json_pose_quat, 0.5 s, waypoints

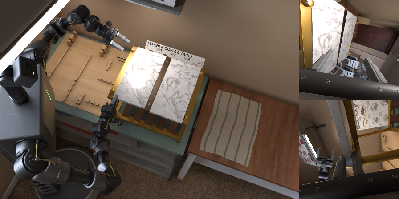R 449 159 370, 49 87 -1, -2 0 -100, 16. L 531 394 535, 78 -46 -43, 37 -22 90, 80. Base. Camera 414 -685 1849, 13 47 -87, 98 -17 5
{"right": {"position": [0.449, 0.159, 0.370], "rotation": [0.681, -0.686, 0.186, -0.176], "gripper": 0.016}, "left": {"position": [0.531, 0.394, 0.535], "rotation": [0.465, 0.734, 0.418, 0.264], "gripper": 0.080}, "base": [0.000, 0.000, 0.000]}

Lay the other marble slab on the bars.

{"right": {"position": [0.447, 0.161, 0.356], "rotation": [0.684, -0.680, 0.186, -0.186], "gripper": 0.000}, "left": {"position": [0.532, 0.395, 0.534], "rotation": [0.466, 0.734, 0.419, 0.264]}}
